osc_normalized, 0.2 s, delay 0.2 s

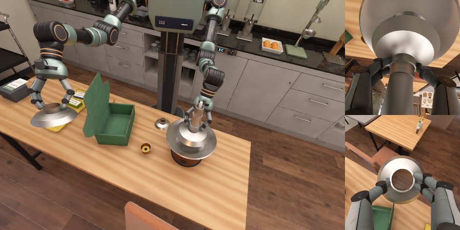R 814 -391 403, 69 7 -72, 19 -98 9, 43, tips 0 -31 145, 12 30 146, -12 27 146. L 704 129 228, 44 -22 -87, 32 94 -8, 49, tips 0 35 145, 12 -30 147, -12 -32 146. Base. Camera 1216 -17 814, -70 5 -72, -2 100 9

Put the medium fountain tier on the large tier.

[0.000, 0.000, 0.000, 0.000, 0.000, 0.000, 0.56, 0.000, 0.000, 0.000, 0.000, 0.000, 0.000, 0.000, 0.000, 0.000, -0.002, 0.000, -0.023, -0.005, -0.003, 0.000, 0.46, 0.000, 0.000, 0.000, 0.000, 0.000, 0.000, 0.000, 0.000, 0.000, 0.000, 0.000, 0.000]
